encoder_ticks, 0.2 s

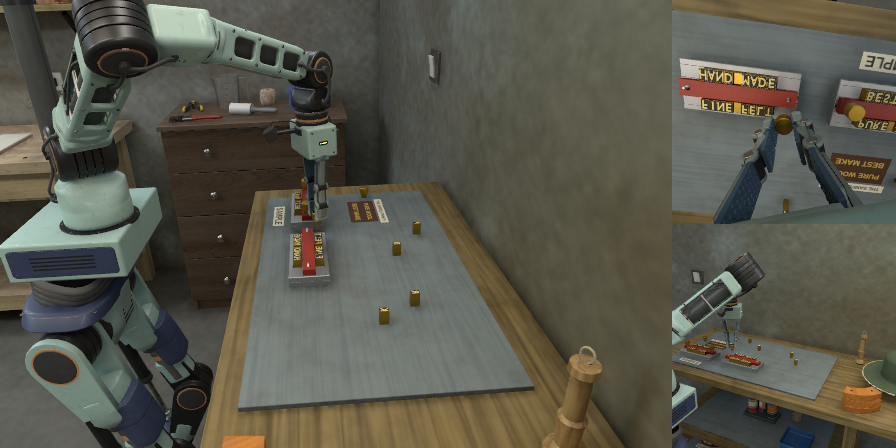R joints 57 52 84 112 -56 72 -155, 470 5 98, 1 0 -100, -38 92 -1, 21. Torso joints 416. Base. Camera 460 -929 517, 5 90 -44, 100 -7 -3
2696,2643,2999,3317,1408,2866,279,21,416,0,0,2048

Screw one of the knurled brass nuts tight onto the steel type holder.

2726,2655,3033,3359,1401,2874,185,10,416,0,0,2048
